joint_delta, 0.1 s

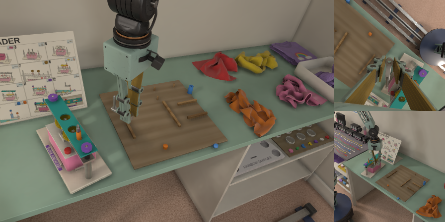R joints 4 28 127 -2 24 96, 623 -43 226, 3 -1 -100, -99 15 -3, 24. Torso joints 166. Base. Camera 78 -310 780, 72 20 -66, 39 -91 14

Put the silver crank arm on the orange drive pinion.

R456469542515506646476 B500500500
